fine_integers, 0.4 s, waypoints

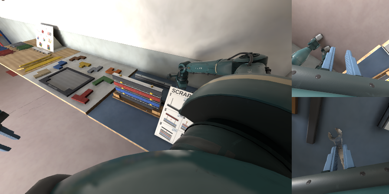R 364 -605 73, 0 0 -100, 77 -64 0, 14. L 481 187 259, 0 -2 -100, 76 -66 1, 26. Base. Camera 90 -54 604, 53 -46 -71, -66 -75 0
36367,-60549,7280,28407,13373,73,1430,48116,18702,25944,28412,12965,-162,2565,0,0,0

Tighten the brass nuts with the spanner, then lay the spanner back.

34218,-61138,3800,27802,14589,37,0,48130,18709,25929,28419,12965,-164,2565,7,10,-1
